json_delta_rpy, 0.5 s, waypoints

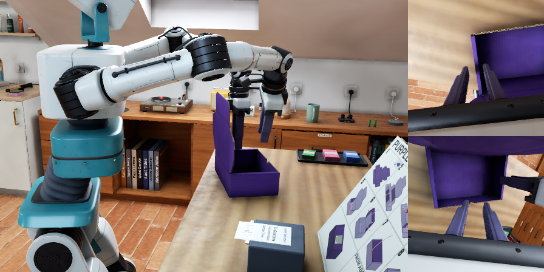R 561 -35 1011, 3 41 -91, 12 91 41, 32. L 517 117 934, 0 0 -100, 1 -100 0, 32. Base. Camera 177 -1194 1350, 16 95 -28, 99 -16 2

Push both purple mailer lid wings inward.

{"right": {"position": {"x": -32.2, "y": -85.2, "z": 37.4}, "rotation": {"roll": -17.8, "pitch": 4.1, "yaw": -26.0}}, "left": {"position": {"x": 0.5, "y": 19.2, "z": 92.2}, "rotation": {"roll": -0.4, "pitch": 0.3, "yaw": 24.6}}, "base": {"forward": 0.0, "left": -0.1, "turn_left": 0.0}}
